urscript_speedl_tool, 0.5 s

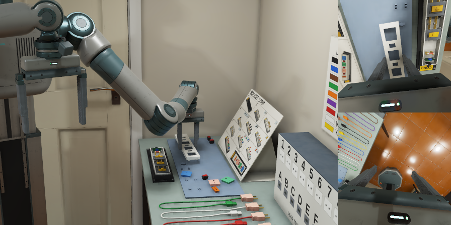R -275 369 1098, 0 100 0, -87 0 -49, 128. L 85 760 1952, 0 100 0, -99 0 -17, 57. Base. Camera 803, 0 30 96, 100 -1 0

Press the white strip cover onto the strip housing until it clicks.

speedl(in_tool([0.001, 0.001, 0.000, 0.00, 0.00, 0.00]), a=5) # right
rq_move(0) # right
speedl(in_tool([0.138, 0.166, -0.028, 0.02, 0.00, 0.07]), a=5) # left
rq_move(156) # left
set_base([0.000, 0.000, 0.000])
